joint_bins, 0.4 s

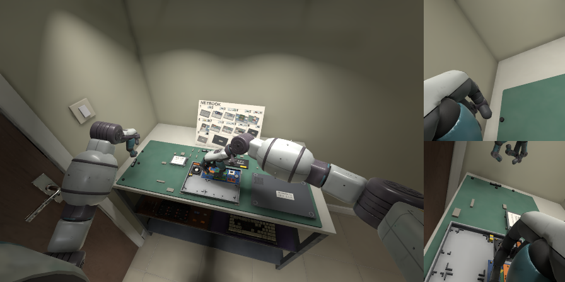R joints 72 25 -82 90 83 -50 -15, 607 129 75, -17 6 -98, 26 97 2, 12, tips 24 35 134, 27 79 136, 9 55 79. L joints 18 31 16 109 18 -83 18, 624 549 147, 7 3 -100, -90 -43 -7, 32, tips 24 -22 137, 24 -94 138, 9 -55 93. Torso joints 553. Base. Head 13 41. Camera 131 19 722, 74 17 -65, 22 -98 0

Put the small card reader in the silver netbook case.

120 133 119 144 136 124 99 0 128 128 128 128 128 128 128 128 128 128 128 128 128 128 128 128 70 128 128 128 128 128 128 128 128 128 128 128 128 128 128 128
